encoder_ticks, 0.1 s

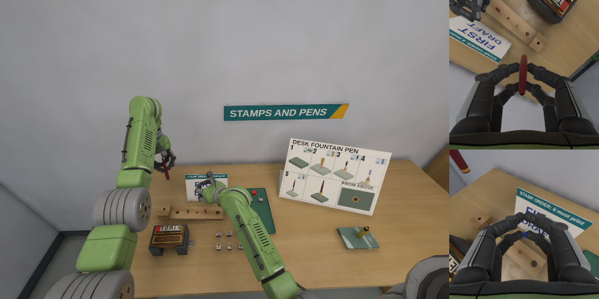R joints -16 -26 67 61 30 -56 87, 617 3 159, 71 40 -58, 49 -87 0, 0, tips 18 -6 146, 18 7 146, -18 9 146, -18 -10 146. L joints -4 47 33 34 118 151 58, 670 151 262, 0 0 -100, -43 90 0, 8, tips 18 11 146, 18 -14 146, -18 -6 146, -18 4 146. Torso joints 798. Base. Camera 118 -13 803, 75 -11 -66, -15 -99 0
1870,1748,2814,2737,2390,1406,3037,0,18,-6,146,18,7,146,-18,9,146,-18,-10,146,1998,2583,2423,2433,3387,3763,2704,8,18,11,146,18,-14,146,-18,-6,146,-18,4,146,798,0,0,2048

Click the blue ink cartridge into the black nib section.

1846,1734,2853,2744,2262,1390,3202,0,18,-4,145,18,3,144,-18,5,145,-18,-6,145,1997,2583,2423,2433,3387,3763,2704,0,18,-1,141,18,2,140,-18,10,137,-18,-13,137,798,0,0,2048
